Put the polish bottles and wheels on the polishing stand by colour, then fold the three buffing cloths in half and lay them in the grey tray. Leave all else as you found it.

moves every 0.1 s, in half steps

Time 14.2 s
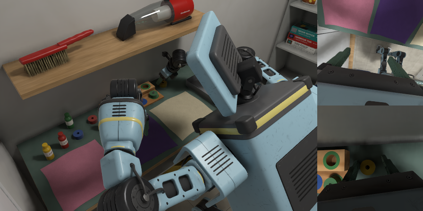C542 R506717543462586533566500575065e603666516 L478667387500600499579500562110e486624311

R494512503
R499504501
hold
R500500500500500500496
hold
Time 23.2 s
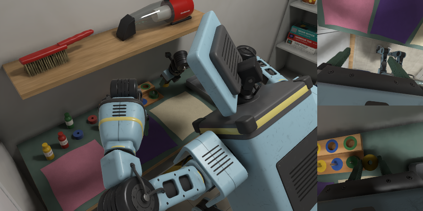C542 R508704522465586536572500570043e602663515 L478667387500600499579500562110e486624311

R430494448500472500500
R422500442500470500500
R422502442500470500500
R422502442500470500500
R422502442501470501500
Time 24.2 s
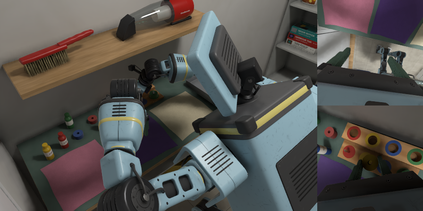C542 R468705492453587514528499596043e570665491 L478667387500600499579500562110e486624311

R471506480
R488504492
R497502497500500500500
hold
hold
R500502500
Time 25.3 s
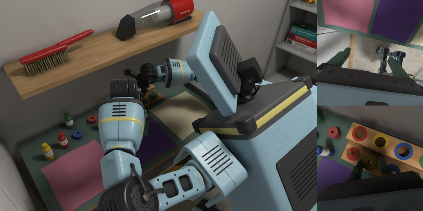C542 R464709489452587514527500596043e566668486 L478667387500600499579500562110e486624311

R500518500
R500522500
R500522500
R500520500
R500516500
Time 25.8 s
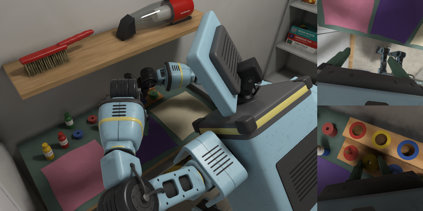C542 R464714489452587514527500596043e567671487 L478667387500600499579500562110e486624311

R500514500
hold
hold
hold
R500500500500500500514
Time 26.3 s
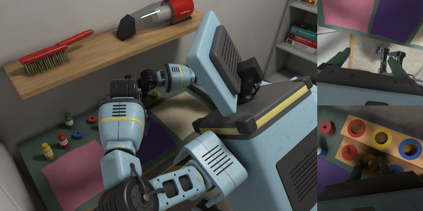C542 R464716489452587514527500596043e567671487 L478667387500600499579500562110e486624311

hold
hold
hold
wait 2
R504486499
R509470498
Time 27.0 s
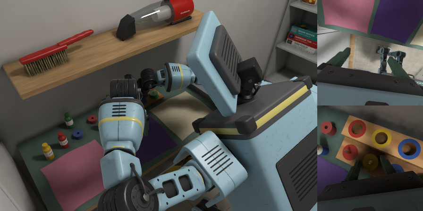C542 R464714489452587514527500596057e567671487 L478667387500600499579500562110e486624311

R511452498
R519442497
R537448504499504499500
R557464515499508496500
R578480526497514494500
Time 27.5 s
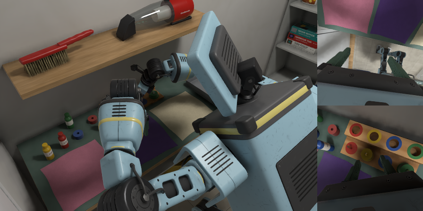C542 R474702490454587516531500595057e573664494 L478667387501600499579500562110e486624311

R592488532495516494500
R599492534495516494500
R599492534496518493500
R599492534496518493500
R599494534496518493500
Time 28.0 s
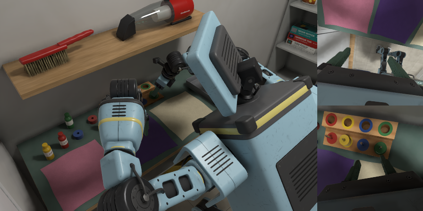C542 R501699499461590519546501589057e592662510 L478667387501600499579500562110e486624311

R599494534496518493500
R599492534496518493500
R599492534496518493500
R599492534496518493500
R599492534496518493500
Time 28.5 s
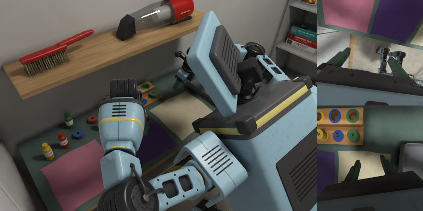C542 R528697508470593522561501580057e614661519 L478667387501600499579500562110e486624311

R599492534495518494500
R599494534495518494500
R595494532496518493500
R578494526496514493500
R554496518497510494500
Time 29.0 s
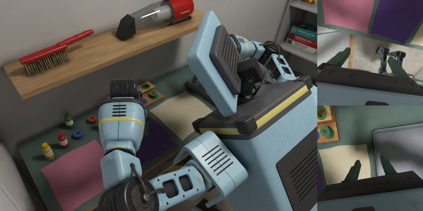C542 R552695515478595522572501570057e635661522 L478667387501600499579500562110e486624311

R528498510
hold
hold
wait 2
L497502500
L490504498503496500500
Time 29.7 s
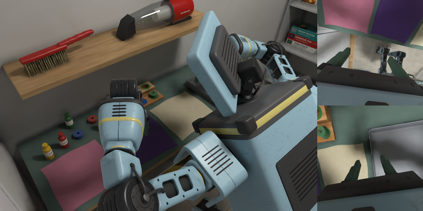C542 R555695516479595522573500569057e638661522 L478667387500600499579500562110e486624311

L485506498506494500500
L479508498508492503500e498520486
L473512497510492502500e498524483
L469516496511490500500e494532481
L463520498513488502500
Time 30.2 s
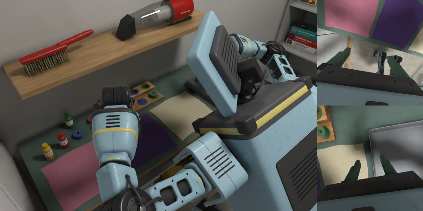C542 R555695516479595522573500569057e638661522 L471670386499600507574495567110e485631308

L459524500514488503500
L457528504514488503500
L456532505514486503500e486550488
L456536511514488503500e482554492
L457538518514490503500e478558496
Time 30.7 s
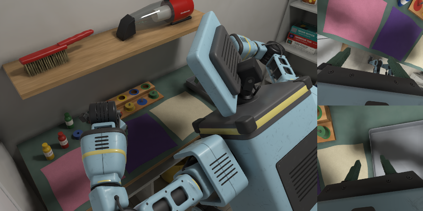C542 R555695516479595522573500569057e638662522 L460678388495598520566488574110e480645304

L458538525515490505500e476558503
L459540532515492505500e473558512
L461540541513494505500e470554517
L465540548511496506500e468550524
L469538555511498509500e468548527
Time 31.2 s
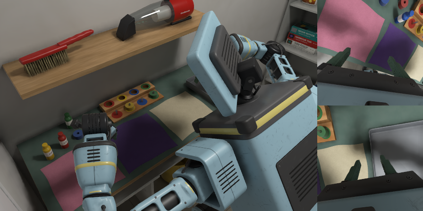C542 R555695516479595522573500569057e638661522 L449689398490594533562480576110e472660308

L473534563511500509500e467540535
L479528568509502510500
L484524569508504512500e467530547
L487516572508506514500e468524548
L490512572508506517500e471512548
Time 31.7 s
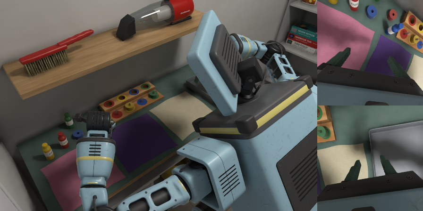C542 R555694516479595522573500569057e638661522 L444696416481589541566480573110e463669320

L494508571506506519500e474498548
L497502568503508519500e477492549
L500498562503508519500e480492549
L500496557503508519500e484488542
L501494551502508517500e486490538
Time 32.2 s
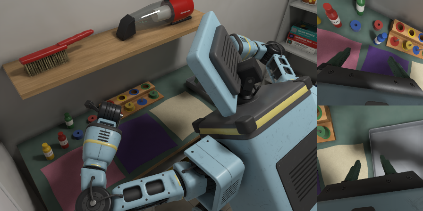C542 R555695516479595522573500569057e638661522 L444697434469583546574490567110e458668333

L501492545504506516500e489488535
Re503496500 L503494538502506514500e493484531
L503490533501506513500e493486525
L502492526501504510500e495490521
L501496518501502507500e497494514
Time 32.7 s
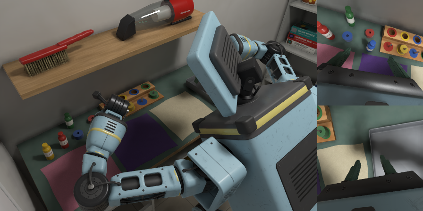C542 R555695516479595522573500569057e638661522 L444695444462578550578498563110e455665341

L501494513503502506500e500490511
L500498506
hold
L500502500
hold
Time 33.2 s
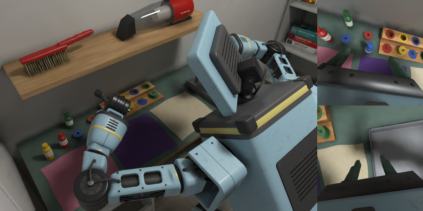C542 R555695516479595522573500569057e638661522 L444694446460576551579500562110e455663342

hold
L496508504499500501493
L490520509499500501480
L485532516
L484538521500502500486
L482540522
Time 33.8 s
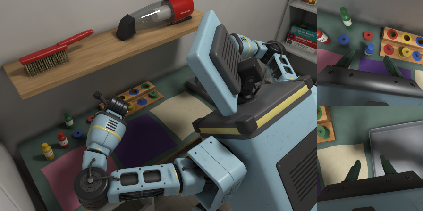C542 R555695516479595522573500569057e638661522 L441700449460577550579501561077e454665345

L482540522500500500486
L481542520
L481540520500500500493
L484532518
L490524512
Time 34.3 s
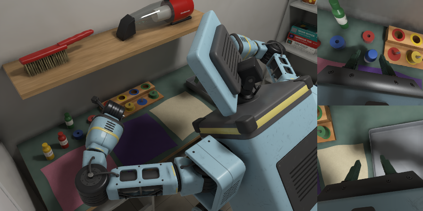C542 R555695516479595522573500569057e638661522 L437711455461577550579500561056e454669350

hold
L499502501
hold
hold
L500500500500500500496
hold
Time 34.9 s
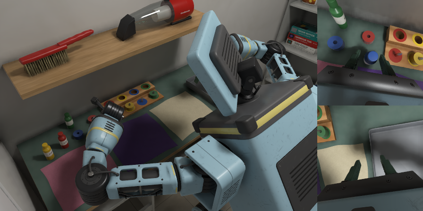C542 R555695516479595522573500569057e638661522 L436712456460577550579501561054e454670351

L500500500500500500496
L500500500500500500496
L500500500500500500496
L501500499500500500496
L501500499500500500496
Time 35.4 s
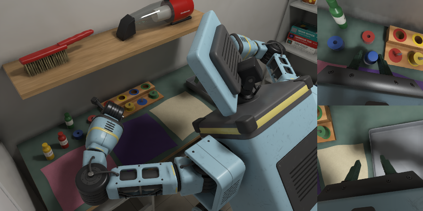C542 R555695516479595522573500569057e638661522 L436712456460577550579501561044e454670351

L500500500500500500496
L500500500500500500496
L500502500500500500496
L500500500500500500496
L500500500500500500496
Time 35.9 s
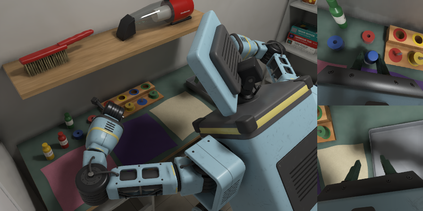C542 R555695516479595522573500569057e638661522 L436712456460577550579501561034e454670351

L500500500500500500496
L500500500500500500496
hold
L500500500500500500496
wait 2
L500486500
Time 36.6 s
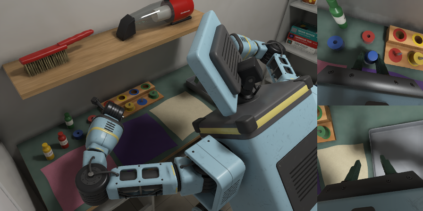C542 R555695516479595522573500569057e638661522 L436712455460577550579501561031e454670351

L500468500
L500446500e500476503
L504434504e500470506
L513446520500502500500
L525466542500504500500
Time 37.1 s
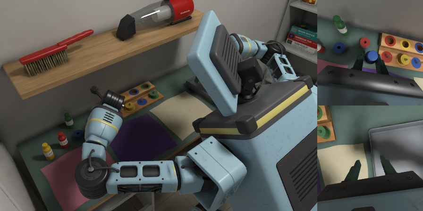C542 R555694516479595522573500569057e638661522 L438699458461577551580501561031e453664353

L534486564500506500500
L545498578500508500500
L549504583500508500500
L549504583500508500500
L548504581501508499500e512492581
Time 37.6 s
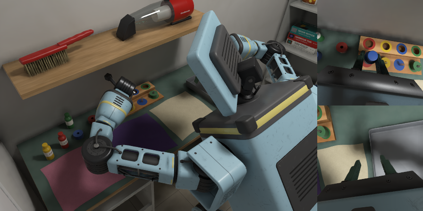C542 R555695516479595522573500569057e638661522 L450698480465577553584501555031e454663373

L548502581501508499500
L548502581501508501500
L549504583501506501500
L549504583500506500500
L546504580500508500500
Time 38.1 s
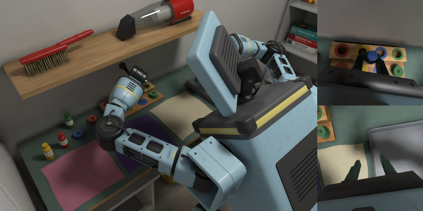C542 R555695516479595522573500569057e638661522 L463699502468577555587500549031e460663395

L537508572500506500500
L526510561500504500500
L512512543
L503510524
L500506511
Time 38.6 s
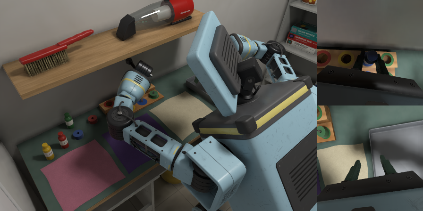C542 R555695516479595522573500569057e638661522 L468702515470577556588501547031e468664408

hold
hold
hold
L499502499503500500500
L500504497
L501506499501500501500
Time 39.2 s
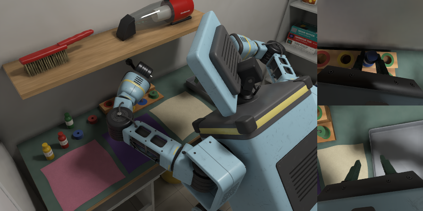C542 R555695516479595522573500569057e638661522 L468703514470576557588500547031e467665408

L500508500501500501500
L500510500
L499510499
L500510500
L500512500
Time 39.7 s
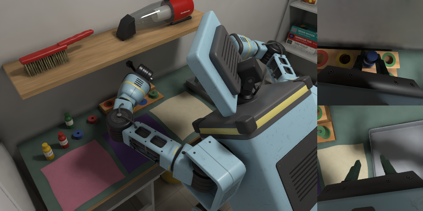C542 R555695516479595522573500569057e638661522 L468706514469576558588500547031e467666407

L500516500
L500518500
L500514500
L500508500
L500504500
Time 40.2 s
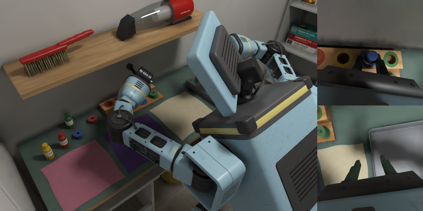C542 R555695516479595522573500569057e638661522 L468709514469576558588500547031e467668408

hold
hold
L500500500500500500525
hold
hold
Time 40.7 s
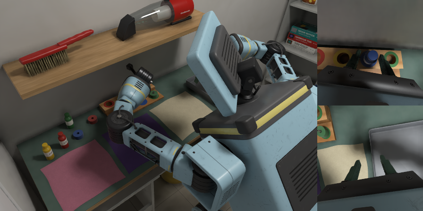C542 R555695516479595522573500569057e638661522 L468709514469576558588500547056e467668408

hold
hold
hold
L506490492
L511476482
L514462471
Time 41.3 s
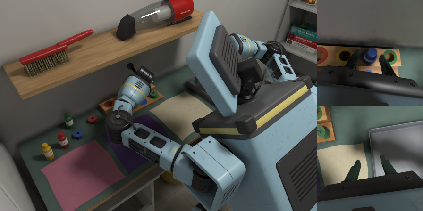C542 R555695516479595522573500569057e638661522 L470706512469576558588500547056e466667406

L517454465
L514454460
L508460455
L481476441500496500500
L453490429500492500500
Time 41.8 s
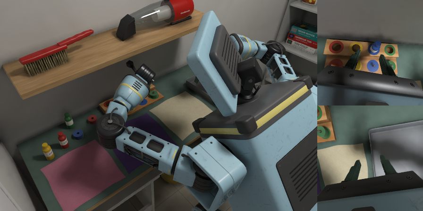C542 R555695516479595522573500569057e638661522 L469696498468575557587500549056e461662396

L440500422500490500500e471496424
L437502422499490499500
L437500422499490499500
L437500420500490500503
L437502420500490500500
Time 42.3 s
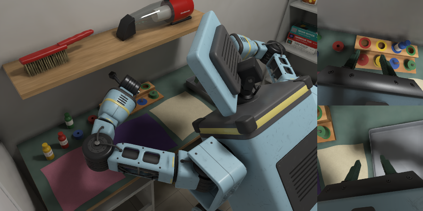C542 R555695516479595522573500569057e638661522 L452696477463576554582500557059e454662374

L435502421499490499500
L435502421499490499500
L438502421499490501500
L438500421499490501500e505498425
L438500421500490500500
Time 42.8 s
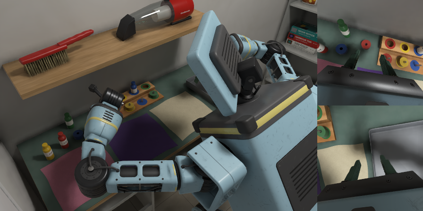C542 R555694516479595522573500569057e638661522 L434696455458576550577500564059e453664353

L437500420500490500500
L437502420499490499500
L438500421499490499500
L437500420500490500500
L437500420500490500500
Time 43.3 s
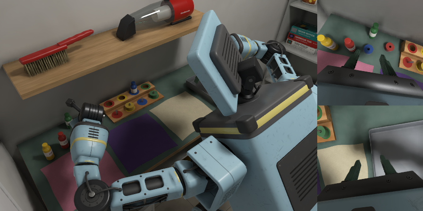C542 R555695516479595522573500569057e638661522 L417697433454576546571500571059e457666335

L440502422500490500500
L452502439500492500500
L464500455500494500500
L481498477
hold
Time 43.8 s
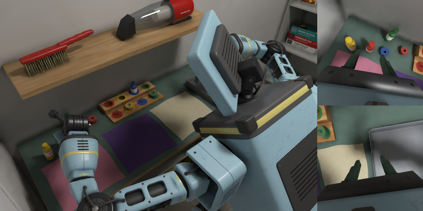C542 R555695516479595522573500569057e638661522 L407697421452576543567500574059e461667326

hold
hold
hold
L496508504
L490516509
L484526515
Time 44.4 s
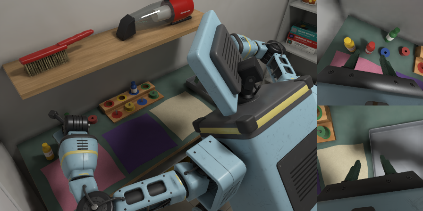C542 R555695516479595522573500569057e638661522 L405699422452576543567500574059e460667327

L481532518500500500497
L479536519
L478536520
L477534519499500501500
L479534519
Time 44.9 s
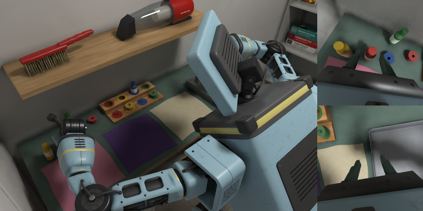C542 R555695516479595522573500569057e638661522 L400709428452577543567500574056e458669333

L484528515e494500517
L488518511
L493506504501500501500
hold
hold
